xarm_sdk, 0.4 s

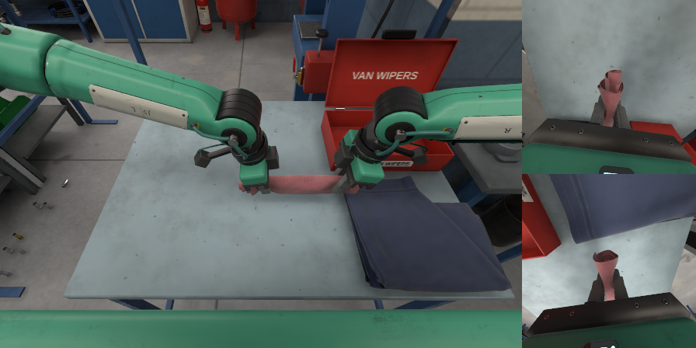R 449 -174 123, 6 21 -98, -100 0 -6, 15. L 449 -10 122, 7 -22 -97, 100 0 7, 16. Base. Head 0 52. Camera 130 0 573, 61 0 -79, 0 -100 0
right.set_servo_cartesian([449.2, -174.4, 123.3, -176.4, 12.1, -89.1])
right.set_gripper_position(118)
left.set_servo_cartesian([449.3, -10.3, 121.6, 175.7, 12.7, 89.1])
left.set_gripper_position(120)
base.move(0.0, 0.0, 0.0)
head.move(-0.1, 52.0)

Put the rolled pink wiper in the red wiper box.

right.set_servo_cartesian([449.1, -174.7, 123.3, -176.4, 12.1, -89.1])
right.set_gripper_position(113)
left.set_servo_cartesian([449.2, -10.5, 121.7, 175.7, 12.7, 89.1])
left.set_gripper_position(113)
base.move(0.0, -12.1, 0.0)
